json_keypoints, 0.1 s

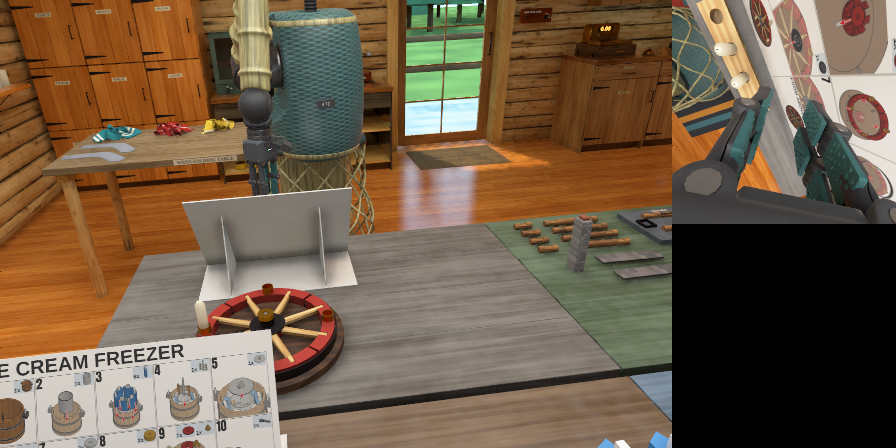R 536 -256 233, 0 -1 -100, 73 -68 0, 34. Base. Camera 1771 -343 696, -88 20 -43, 24 97 -5
{"arm": {"points": [536.6, -255.3, 352.5, 516.7, -237.6, 232.4, 556.0, -274.2, 232.6]}, "base": [0.0, 0.0, 0.000]}

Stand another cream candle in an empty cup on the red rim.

{"arm": {"points": [500.0, -235.2, 304.0, 480.0, -217.0, 184.1, 519.4, -253.7, 184.0]}}
